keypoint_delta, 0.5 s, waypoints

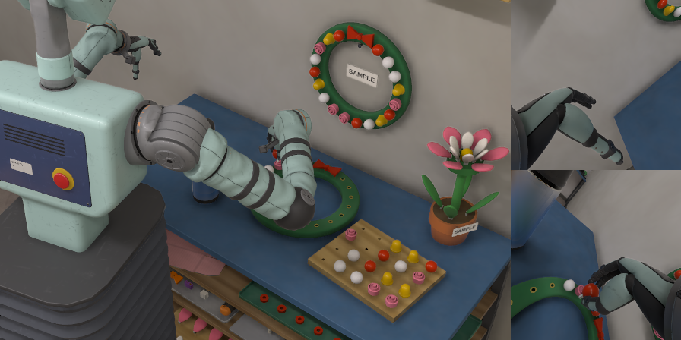R 58 1198 1559, 6 99 13, -30 -11 95, 20, tips 13 23 104, 21 55 105, 5 57 105. L -293 1050 1757, 14 97 22, -53 26 -81, 81, tips 13 10 103, 18 -89 104, 3 -90 105. Base. Camera 2021, 0 63 78, 100 0 0

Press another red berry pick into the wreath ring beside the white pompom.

R460560509493498519491502487t502519493i498490497m500490497 L500500500500500500500500500 B500500500
